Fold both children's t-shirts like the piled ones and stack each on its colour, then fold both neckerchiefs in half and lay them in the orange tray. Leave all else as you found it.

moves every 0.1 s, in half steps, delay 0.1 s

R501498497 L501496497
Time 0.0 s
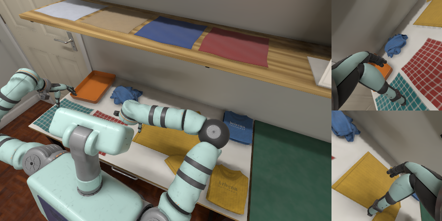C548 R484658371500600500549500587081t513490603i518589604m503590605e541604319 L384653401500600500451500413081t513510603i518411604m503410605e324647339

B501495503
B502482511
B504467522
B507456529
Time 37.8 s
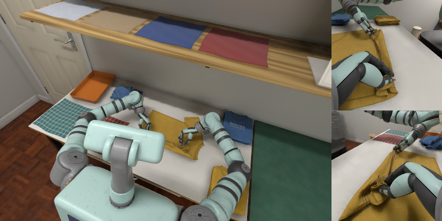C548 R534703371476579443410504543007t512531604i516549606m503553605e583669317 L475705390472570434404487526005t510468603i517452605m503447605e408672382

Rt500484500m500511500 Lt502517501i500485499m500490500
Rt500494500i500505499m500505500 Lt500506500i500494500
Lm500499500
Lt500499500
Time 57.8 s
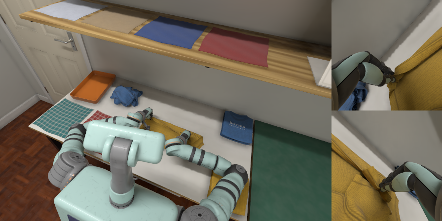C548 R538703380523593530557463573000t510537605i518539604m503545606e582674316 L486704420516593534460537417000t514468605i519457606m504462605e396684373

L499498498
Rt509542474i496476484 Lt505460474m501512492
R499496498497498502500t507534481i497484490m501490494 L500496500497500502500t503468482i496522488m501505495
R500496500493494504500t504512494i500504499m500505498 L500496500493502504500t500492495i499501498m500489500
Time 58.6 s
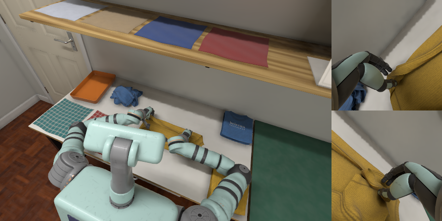C548 R539703381517595524553470579026t513522605i519560606m503562605e584671315 L486704421513595527456530415029t513481605i518439606m504439605e397682374

R500496500490494507500t500495500i500503500m500501500 L500494500492504505500t500503500i500498500m500497500
R503496501492494505500i500498500 L500494500491504504500
R503496501492492505500 L501496502491504504500
R503494501492492505500i500499500 L501496502492502505500
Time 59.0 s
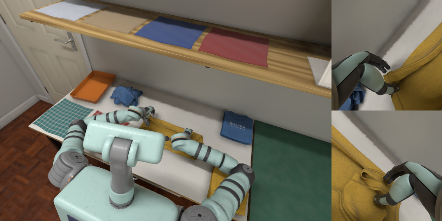C548 R539703381512598518550479584041t513512605i518566605m503566605e586668314 L486704421511597520452522415040t513487605i518434605m504434605e398679376

R501496502493492507500 L502496499492502505500
R500496500493492507500 L502494499492504505500
R501496497495496503500 L500494500493504504500
hold
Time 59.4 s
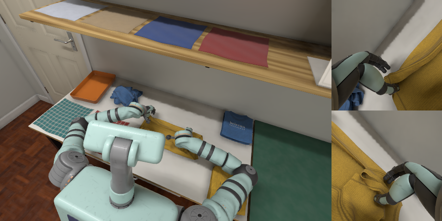C548 R539703381506599513546486588040t513513605i518565605m503566605e587666313 L486704421507599513450515415040t513487605i518434605m504434605e400677377

R499496498
hold
hold
R501496497492494503500 L501496497492502505500
R499494496484488508500 L499496496482504512500
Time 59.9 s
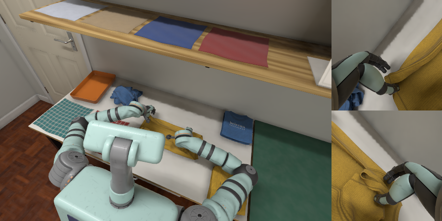C548 R539703381506599511545487588040t513513605i518565605m503566605e587666313 L486704421506599511449512415040t513487605i518434605m504434605e400677378

R498494494478486510500 L500494493477504515500
R498494494478484510500 L499494491475506516500
R498492494478484510500 L497492492475506516500
R498492494479486509500 L497492492475506516500
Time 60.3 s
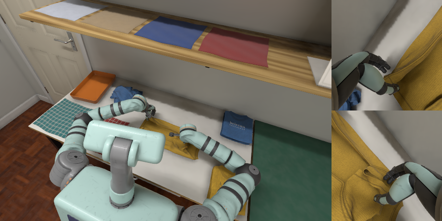C548 R538702380498600495535505593040t513513605i518565605m503566605e589663312 L486703420494600493445491417040t513487605i518435605m504434605e404672381

R495494489484488505500 L496494486482506512500
R492498481488490503500 L494496480492506505500
R490496478492492503500 L491496475495508503500
R490496478494492502500 L490498473495508503500
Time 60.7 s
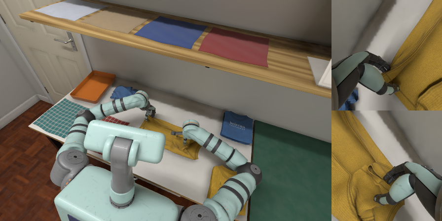C548 R537702377495598483526517595040t513513605i518565605m503566605e589661312 L484703416486597482443477421040t513487605i518434605m504434605e407668382

R490498478494490502500 L491498475495506503500
R490498478494490502500 L492498477496506505500
R492496477492492503500 L492498474496508505500
R492496477492492503500 L492498474497508502500
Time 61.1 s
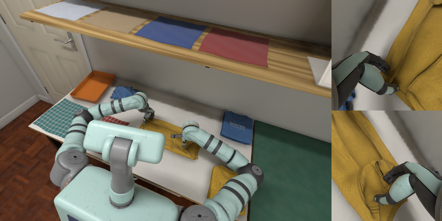C548 R535702372495598478519522596040t513513605i518565605m503566605e590661311 L482703411482596480439473426040t513487605i518434605m504434605e405667382

R490498478493490500500 L491498475497506502500
R490496478493490500500 L491496475495506503500
R494482480498488501500 L492484477499510498500
R500468481506482501500 L491468479506514494500
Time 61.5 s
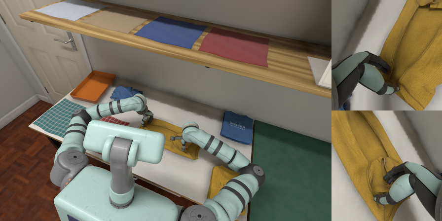C548 R533701367497596473512527596040t513513605i518565605m503566605e591660311 L480703405479595478435470430040t513487605i518434605m504434605e403667382

R502460482507478500500 L491460479507514493500
R502458482509478499500 L493458478506514491500
R502458484510478501500 L493460478506516491500
R503460486508478502500 L491462482509514492500
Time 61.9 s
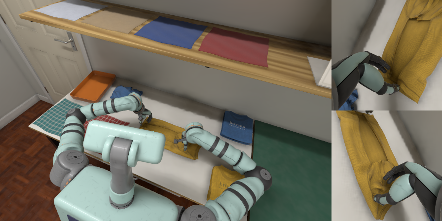C548 R534693364501598480496520598040t513513605i518565605m503566605e594657307 L479695401483598486426478436040t513487605i518434605m504434605e398664381

R502472489506486501500 L494474487506510494500
R501488494502494499500
hold
hold
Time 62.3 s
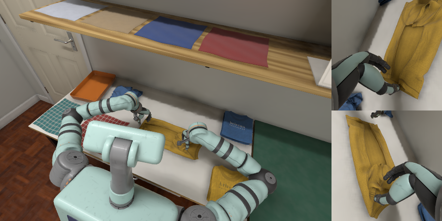C548 R534689363502598483487517598040t513513605i518565605m503566605e596655304 L478691400486599490422483440040t513487605i518434605m504434605e395663380

hold
Re502484499
Re505460497
Re505446497
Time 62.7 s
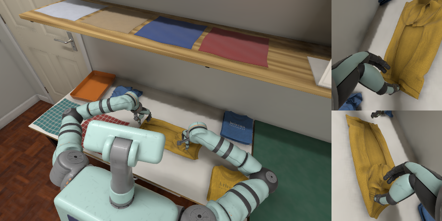C548 R534689363502598483487517598040t513513605i518565605m503566605e596653304 L478691400486599490422483440040t513487605i518434605m504434605e395663380

Re502444496
Re501460497 L499496498
hold
hold
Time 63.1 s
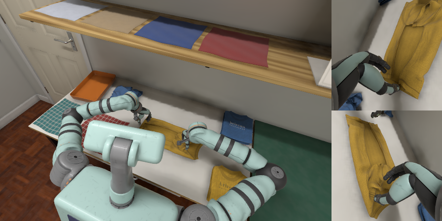C548 R534689363502598483487517598040t513513605i518565605m503566605e597642303 L478691400486598490422483440040t513487605i518434605m504434605e395663380

hold
hold
hold
Le497472502
Le491444504
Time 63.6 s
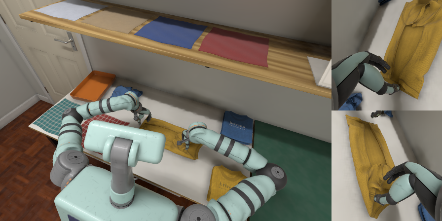C548 R534689363502598483487517598040t513513605i518565605m503566605e597642303 L478691400486598490422483440040t513487605i518434605m504434605e395663380

L501496497e492438503
Le494440502
Le497444499
L499496498
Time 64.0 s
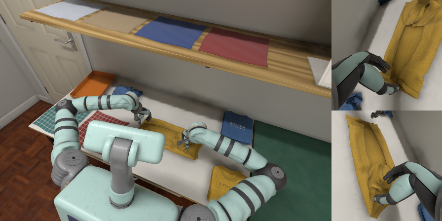C548 R534689363502598483487518598040t513513605i518565605m503566605e597642303 L478691399486598490422483440040t513487605i518434605m504434605e392649380

hold
hold
hold
R514496510504488502500t500504500i500496500m500496500 L524496482501512497500t500495500i500504500m500504500
R527496523507476503500t500505500i500495500m500495500 L546494465501524494500t500494500i500505500m500505500
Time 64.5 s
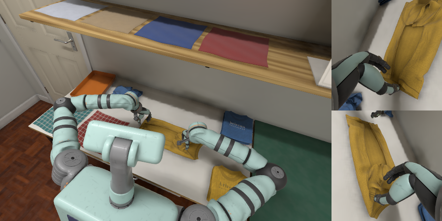C548 R534689363502598483487518598040t513513605i518565605m503566605e597641303 L478691400486598490422483440040t513487605i518434605m504434605e392645380

R532498527508472505500t500505500m500495500 L555492459503528493500i500505500m500505500
R531498525508472505500t500505499i500497500m500498500 L555492459503528493500t500495499m500501500
R531496525507472503500t501517496i500490498m500494499 L555494459502528492500t501483496i499510498m500505499
R529496526508472502500t500504500i500498500m500498500 L553494461502528492500t500495499i500503499m500502499
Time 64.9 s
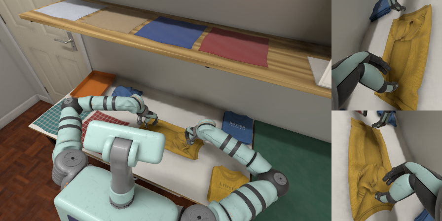C548 R541689369502599488467512594030t513518605i518560605m503560605e599646299 L489690392489599494411487457029t513481604i518440605m504439605e399648383

R529498526509472503500t499496501i500502501m500501500 L551494462502528492500t500504501i500498500m500501500
R529498526508472505500 L553492461502528492500m500499501
R529498526507472503500 L552494459502530492500i500497501m500499501
R529498526508472502500t500498500i500501500 L553494461502528492500
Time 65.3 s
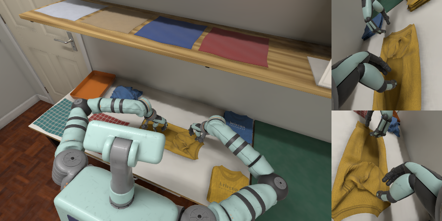C548 R548689375501600494447506585026t513521604i518559606m503559605e600650297 L502689384494600497403493477025t513478604i518441605m504441605e409652385

R529496526508472502500 L553494461502528492500
R528498525507472503500 L551494462503528493500
R521500517504476502500 L551498464502524496500
R511506510502482499500 L551504464501520497500
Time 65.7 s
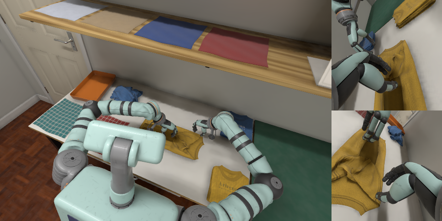C548 R555689382499600499428500570029t512519604i518560606m503560605e598655300 L516689374499600500400499502027t513480604i518440605m504440605e423656386

R506508506502486499500 L549508466501518497500
R508506505502486499500 L549508466499518498500
R509506506500484500500 L549506466500518500500
R509506506500484500500 L550506467502516499500
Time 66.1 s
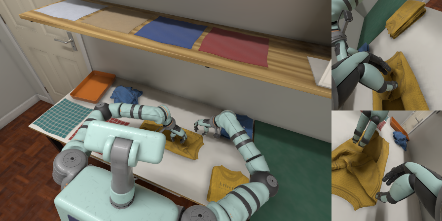C548 R557691384499600500421499562029t512519604i518560606m503560605e597657302 L526691368499600500401499514027t513480604i518440605m504440605e432658385

R507506507502486499500 L550508467501516497500
R507506507502486499500 L547508467499518498500
R508506505500486500500 L547506467500518500500
R508506505499486498500 L547506469502516499500
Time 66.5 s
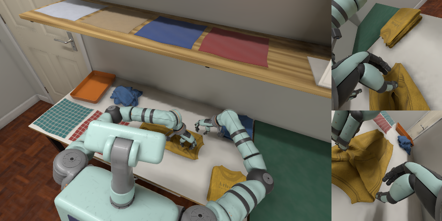C548 R559693386499600500415499552029t512519604i518560606m503560605e595658305 L538693361499600500404499528027t513480604i518440605m504440605e445660382

R504512502 L530512480502510499500
R498516501 L511516491
R497516499 L504516495
R496516498 L504516495
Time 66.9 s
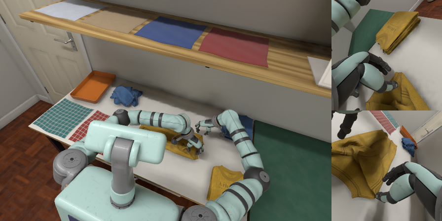C548 R561697387499600500412500547029t512519604i518560606m503560605e593660307 L545696356499600501406499535027t513480604i518440605m504440605e453662379

R496516498 L504518495
R497516499 L505516497
R497508499500498500500 L502508499
R496500498
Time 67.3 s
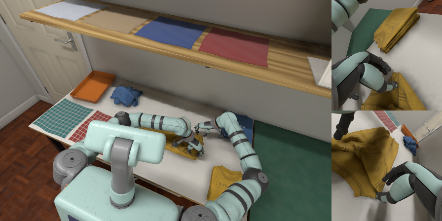C548 R561701387500600500412500547029t512519604i518560606m503560605e593663307 L547701356499600501406499535027t513480604i518440605m504440605e454664377

hold
hold
R499496498
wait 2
R497494499 L494496499
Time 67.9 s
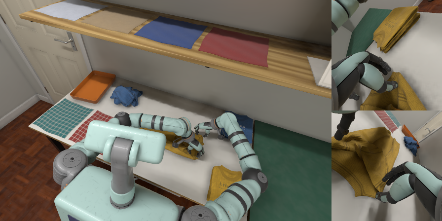C548 R561702387499600500411500546029t512519604i518560606m503560605e593663307 L547701356499600501406499535027t513480604i518440605m504440605e454665377

hold
R497496499
hold
hold
R496508498 L499508498
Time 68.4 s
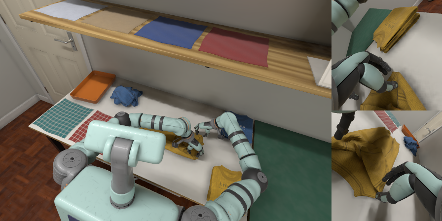C548 R561701387499600500411500546029t512519604i518560606m503560605e593663307 L547701356499600501406499535027t513480604i518440605m504440605e454665378

R496518498 L499518498
R497520499 L497522499
R497520499 L497520499
R496516498 L496514498
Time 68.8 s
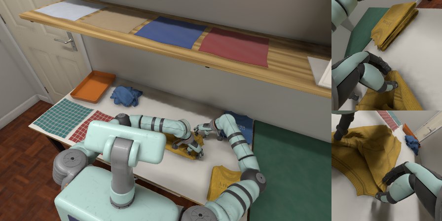C548 R561706387499600500411500546029t512519604i518560606m503560605e592665307 L547706356499600501406499535027t513480604i518440605m504440605e454667377

R496508498 L497508499
R497504499 L497506499
R497506499 L497506499
hold
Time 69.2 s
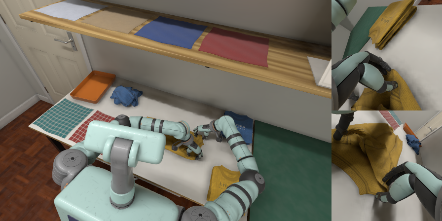C548 R560708387499600500411499546028t512519604i518559605m503560605e592666307 L547708356500600501406499535027t513480604i518440605m504440605e454669376

R499504498 Lt500501500
hold
Rm500501501
Rt500503500i500498500m500499501 Lt500498500i500503500m500503500
R497504499t500505500i500495500m500497501 L496502501t500496500i500505500m500505500
R496504501t500505500m500496501 L494502502i500505500m500505500
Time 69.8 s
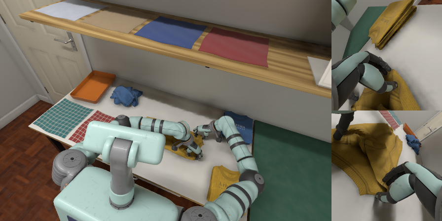C548 R560708387499600500411499546027t512519604i518558605m503559604e592667307 L546708356499600501406499535027t513480604i518441605m504441605e454669376

R496504501t500505500i500495500m500496501 L492502503i500505500m500505500
R496504501t500504500i500495500m500496501 L492502503t500497500i500505500m500505500
R496504501t500504500i500495500m500496501 L494502502t500497501i500506500m500505500
R496504501t500504500i500495500m500496501 L494502502i500506500m500505500
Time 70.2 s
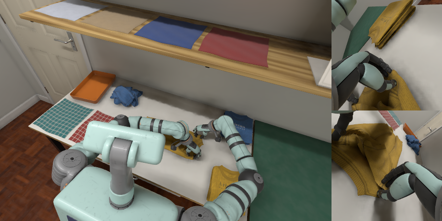C548 R559708388499600500411499546015t513525605i518553605m503553605e591667308 L545708356499600501406499535016t513476604i518447606m504448605e453669377

R496504501t500505500i500495500m500496501 L492502503t500497501i500506500m500505500
R496504501t500505500i500495500m500496500 L492502503t500496500i500507499m500505500
R496504501t500505500i500495500m500496500 L492502503t500496500i500507499m500505500
R496504501t500505500i500495500m500496501 L494504502t500495500i500507499m500506500
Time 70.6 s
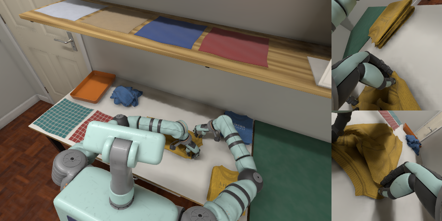C548 R558708388499600500411499546003t513531605i517546605m503546604e591667308 L544708357500600501406499535004t513471604i518454606m504453606e451669377

Rt500505500i500495499 L496504501t500495500i500506499m500506500
Rt500506499i500494498m500496500 L496504501t500495500i500506498m500507499
Rt501511497i500493498m500497499 Lt500497499i499503499m500503498
Rt503527488i498484492m501493496 Lt502481493i498512495m500508496
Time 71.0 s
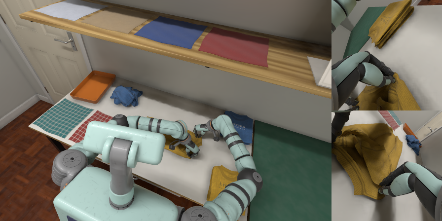C548 R557708389499600500411499546000t512531606i518543606m503543605e590667309 L544708357500600501406499535000t513469605i518458606m503457607e451669378

Rt505539477i497475486m501488493 Lt504468483i497522488m501512492
Rt506542473i496473483m501487492 Lt506460474i496528482m502515490
Li496528483m502514491
hold
